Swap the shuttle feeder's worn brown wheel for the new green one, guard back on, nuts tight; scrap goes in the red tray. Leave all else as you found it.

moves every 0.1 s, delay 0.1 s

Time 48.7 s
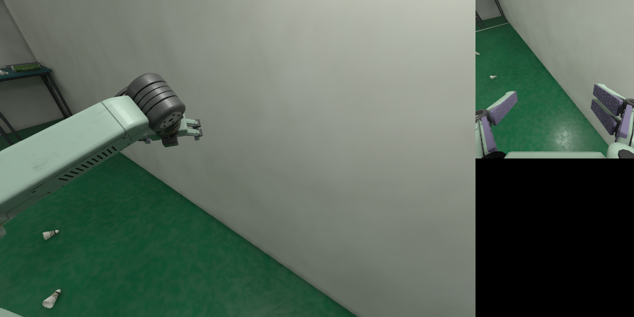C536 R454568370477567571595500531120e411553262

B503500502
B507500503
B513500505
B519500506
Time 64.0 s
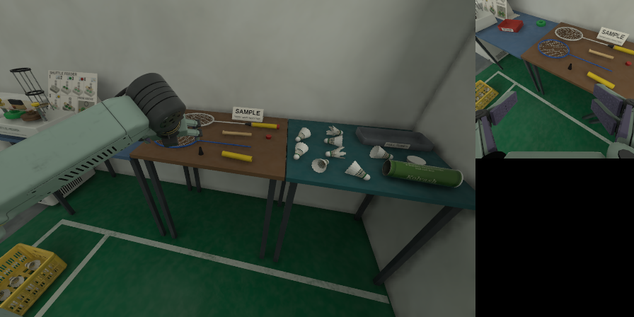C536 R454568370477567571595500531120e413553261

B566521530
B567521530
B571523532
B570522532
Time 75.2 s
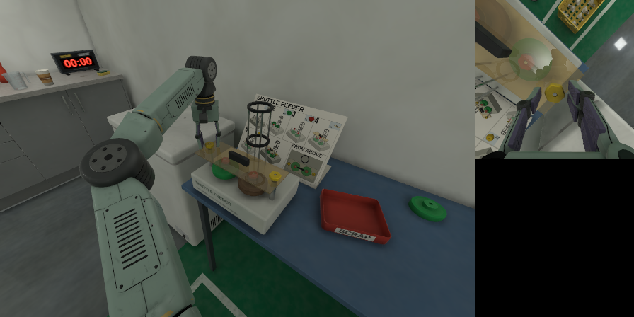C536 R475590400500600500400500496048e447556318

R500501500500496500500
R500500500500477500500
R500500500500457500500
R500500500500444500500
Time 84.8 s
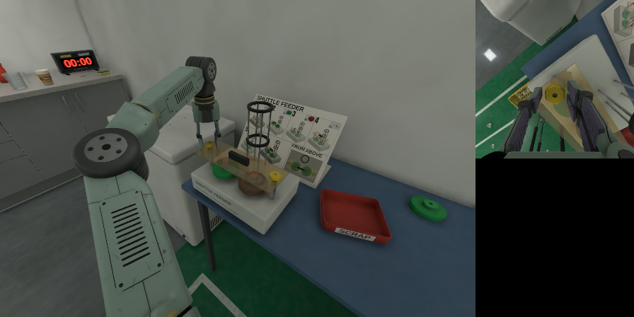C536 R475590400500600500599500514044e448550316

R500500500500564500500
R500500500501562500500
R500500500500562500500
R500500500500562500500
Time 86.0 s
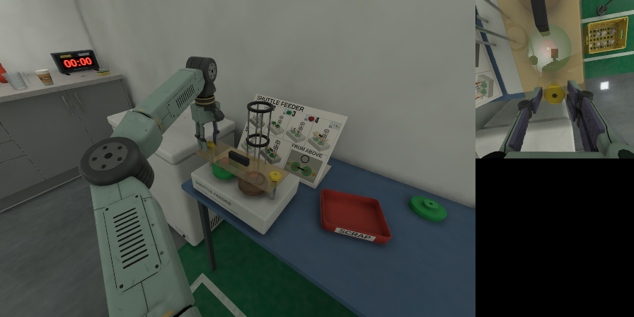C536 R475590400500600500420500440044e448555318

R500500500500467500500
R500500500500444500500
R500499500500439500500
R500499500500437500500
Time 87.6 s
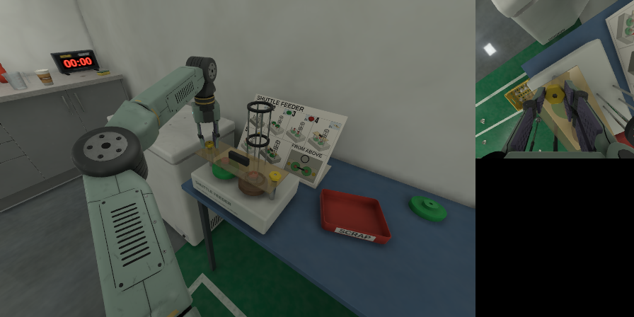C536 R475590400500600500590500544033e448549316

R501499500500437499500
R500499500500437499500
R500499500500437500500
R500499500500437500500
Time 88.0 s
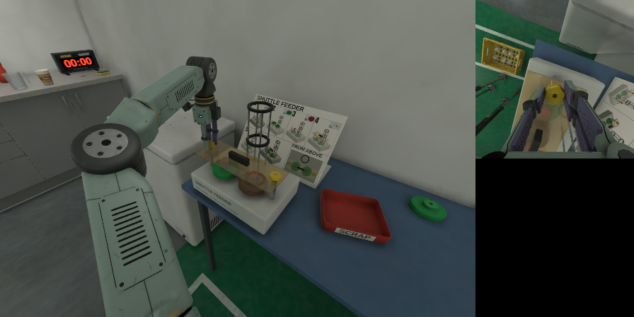C536 R475590400500600500523500597033e449547315

R501499500500438500500
R500499500500447500500
R500499501500456500500
R500499501500474500500
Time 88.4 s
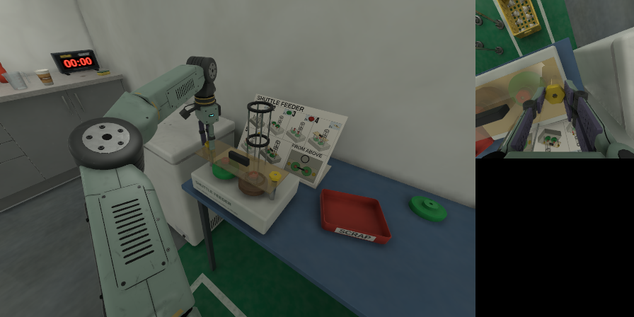C536 R475590400500600500442500582033e450544314

hold
hold
hold
R500499500501522500515
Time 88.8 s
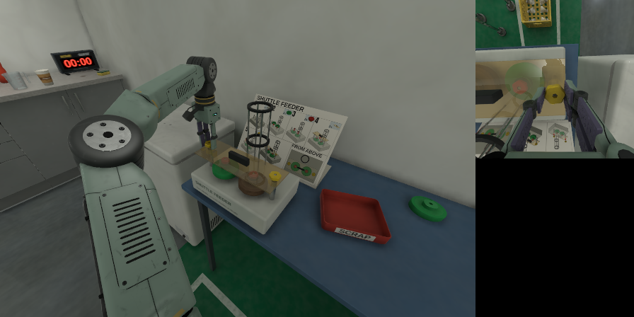C536 R475590400500600500425500566033e450543314

R500499500501545500511
R500499500500559500500
R500501500500563500500
R500501500500563500500
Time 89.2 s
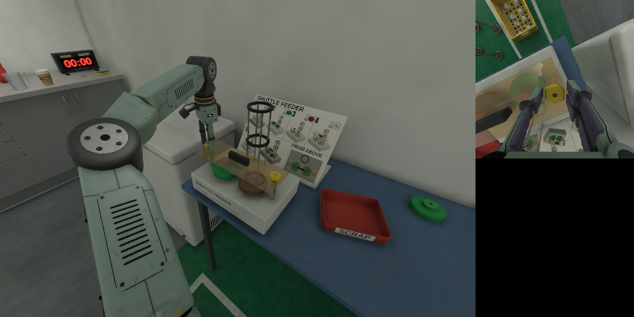C536 R475590400500600501467500594045e449544315

R500500500500563500500
R500500500500562500500
R500500500500562500500
R500501500500562500500
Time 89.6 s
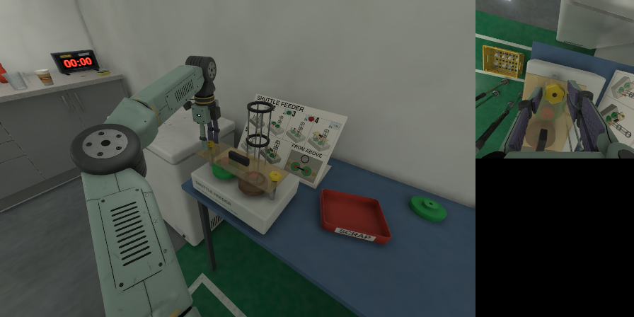C536 R475590400501600500553500585044e449548316

R500500500500563501500
R500500500501562500500
R500500500500563500500
R499500500500561500500
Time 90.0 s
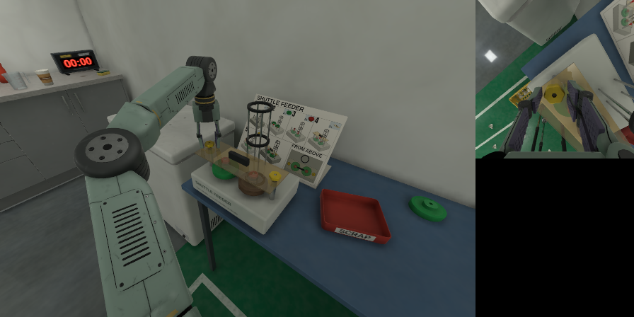C536 R475590400500600500599500512045e448550317

R500500500500563500500
R500500500501562500500
R500500500500562500500
R500500500500563500500
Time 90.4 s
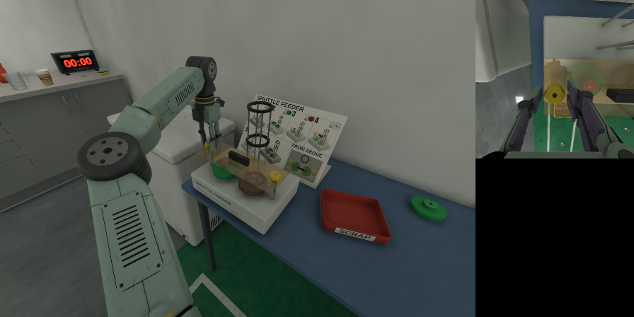C536 R475590400500600500573500431044e448552317

R500500500500564500500
R500500500500564500500
R500500500500562500500
R500501501500562500500
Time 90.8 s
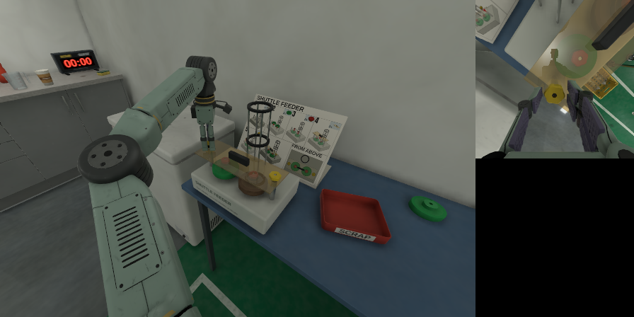C536 R475590400500600499491499400044e448554318

R500500500500561500500
R500500500501555500500
R500500500501540500480
R500500500500504500500
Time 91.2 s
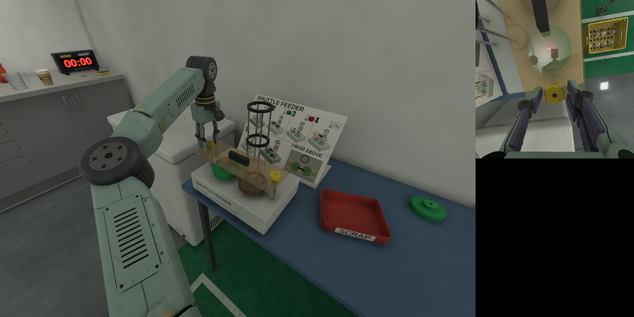C536 R475590400500600500420500439044e448555318

R500499500499467500500
R500499500500445500500
R500499500500439500500
R500498500500437500500
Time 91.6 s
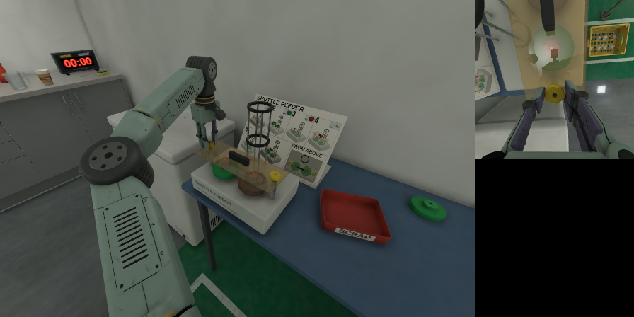C536 R475590400500600500439500420034e448554318

R500498500500436500500
R500497500500438500500
R500497500500437500500
R500497500500438500500
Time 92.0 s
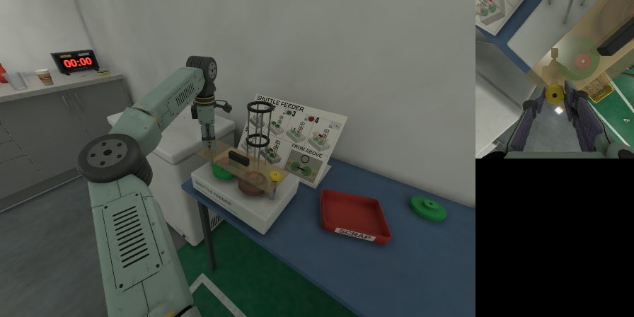C536 R475590400500600500524500403034e448553317

R500496500500437500500
R500496500500437500500
R500496500500438500500
R500496500500438500500
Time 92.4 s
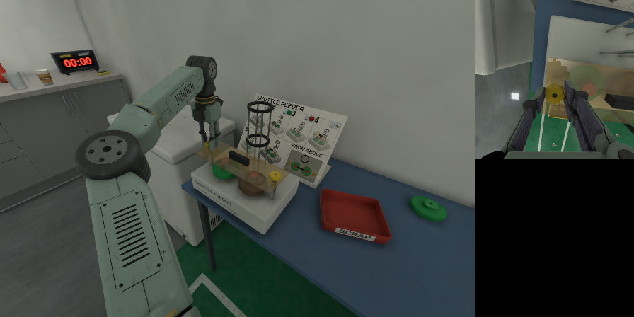C536 R475590400500600500591500458034e448551317

R500496500500437500500
R500496500500437499500e501496500
R500496500500438499500e500497499
R500496500500437500500
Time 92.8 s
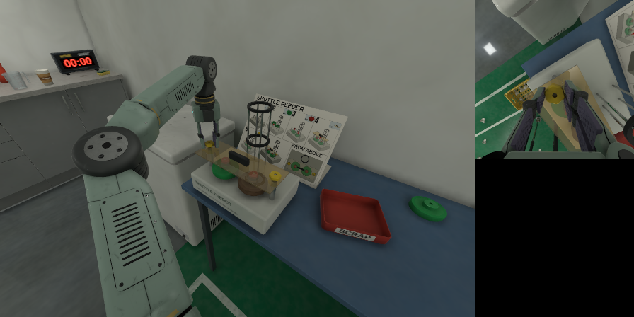C536 R475590400500600500590500543034e448549316

R500496500500437500500
R500496500500437500500
R500496500500437500500
R500498500500438500500
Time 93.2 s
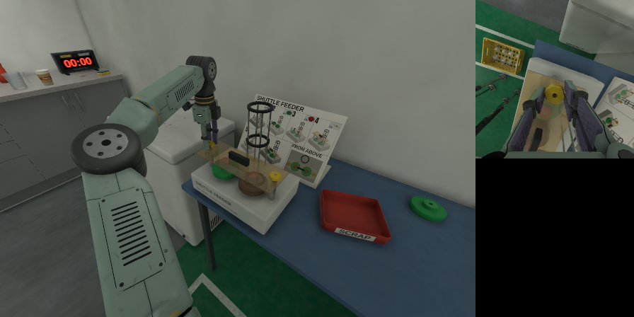C536 R475589400500600500523500597034e449546315

R500501500500439500500
R500501500500446500500
R500500500500456500500
R500499500500474500500
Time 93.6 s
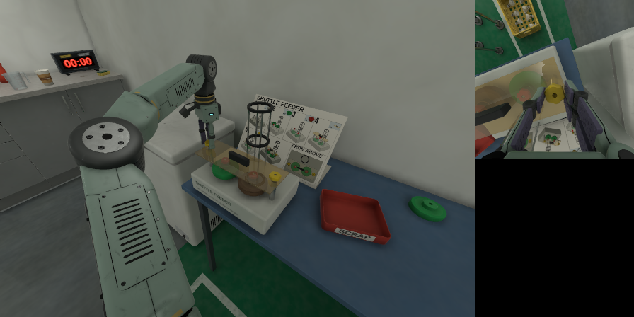C536 R475589400500600500442500582034e450543314

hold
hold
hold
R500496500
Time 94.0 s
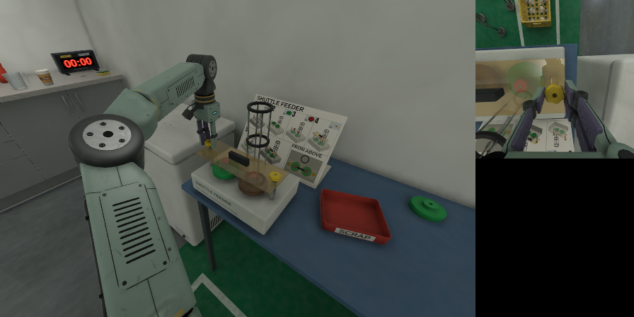C536 R475589400500600500425500567034e450542314

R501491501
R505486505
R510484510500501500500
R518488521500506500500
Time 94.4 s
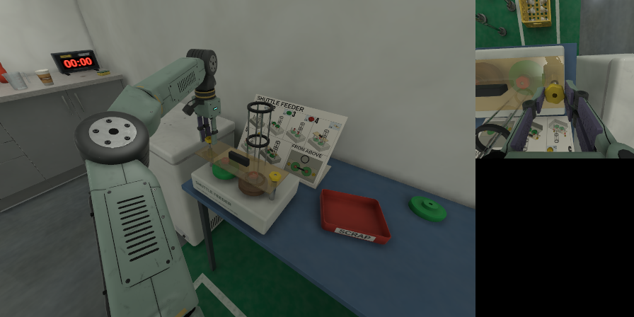C536 R476585402500600500426500567035e453542315

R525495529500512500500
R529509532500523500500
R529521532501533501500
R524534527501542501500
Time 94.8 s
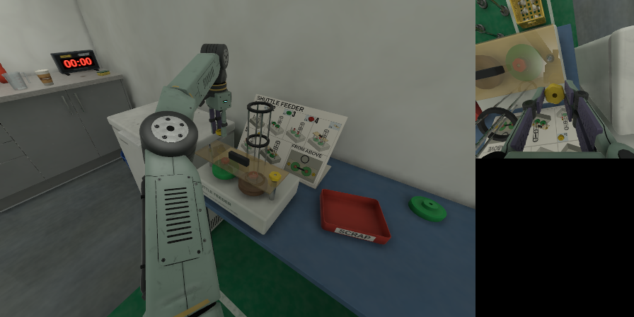C536 R486585413501600499443501582034e470546325

R518543522501546500500
R512548516501543500500
R508547512501535500500
R505539507501523500500
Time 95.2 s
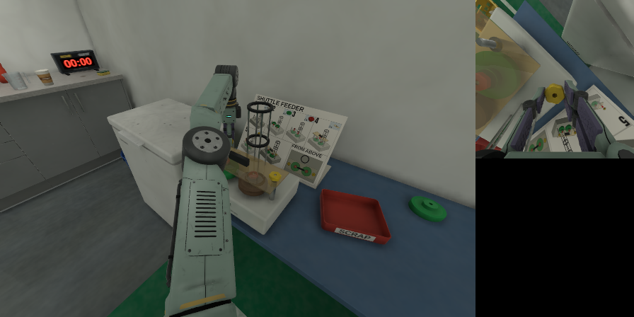C536 R493602420500600500499500600034e484557332

R503529504500511500500
R501517501500504500500
R500509500
hold
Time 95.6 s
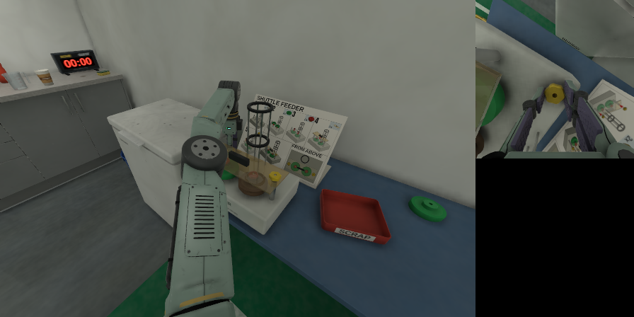C536 R494612422500600500514500599034e482563333

hold
R500501500500499500515
R500500500500500500513
R500494500502501500500
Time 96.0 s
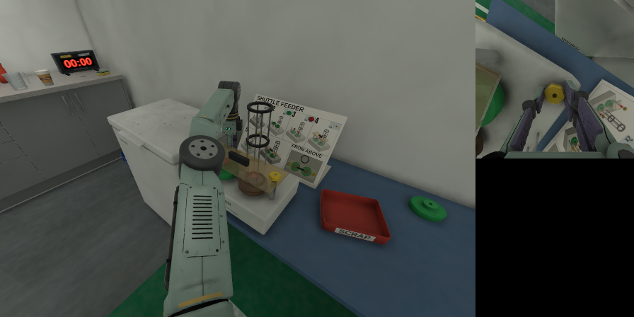C536 R494612422500600500514500599037e481563333

R501486499503504500508
R501477497504513500500
R501472496505525501500
R500471494504538502500
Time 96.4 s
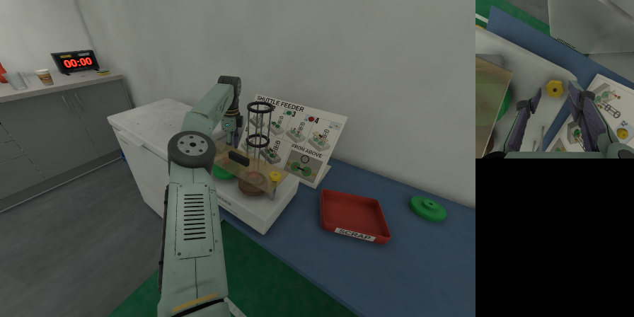C536 R494606421500600504527496596048e477559331

R501472492501547503500
R501473491500552503500
R502474491500553503500
R500474491500554503500
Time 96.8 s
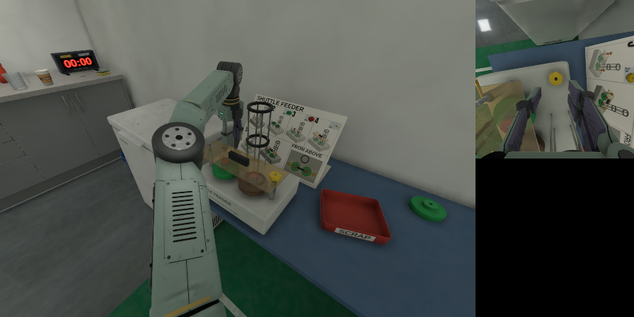C536 R495595418500600507580496559048e472553329

R501473490499555504500
R501473490500555504500
R502474490500554503500
R501476489499553503500
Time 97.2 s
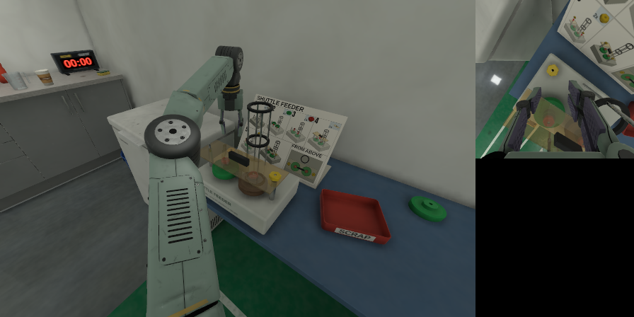C536 R495584414500600507599501486048e472548327

R502478486499554503500
R504484478500554504500
R504491470500553503500
R505496463498554503500
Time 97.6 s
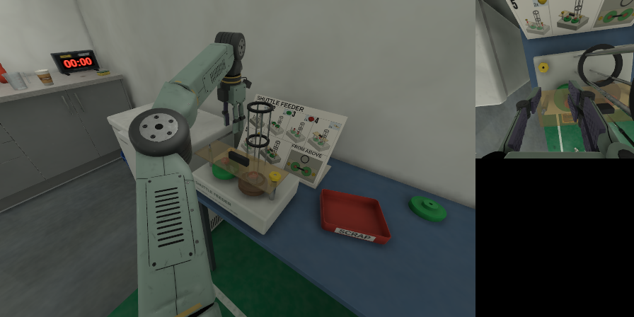C536 R496576407500600506562505422048e468544324

R506499460498554502500
R507501458498554502500
R507502457498554502500
R507501457497553502500
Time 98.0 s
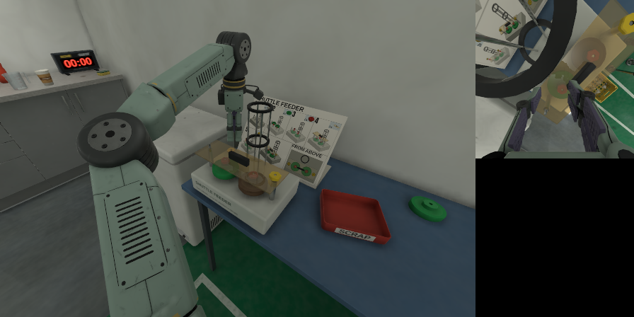C536 R499575390500600504490504401048e454543317

R507502457497555501500
R507502458497554501500
R509502459497555501500
R517503465498554500500e492504496
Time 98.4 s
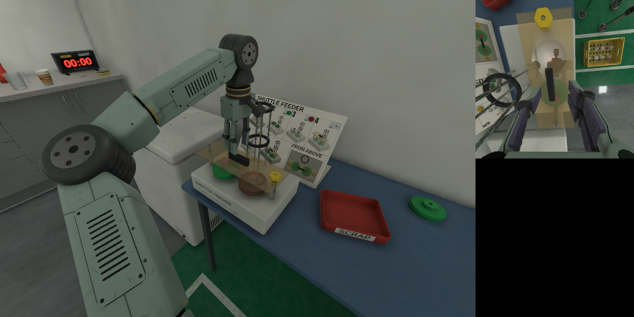C536 R502576373499600502423501436048e444545311

R525505471498553500500e499500499
R534507478498553500500e509504509
R540508483499553500500
R542508486499551500500e520502516
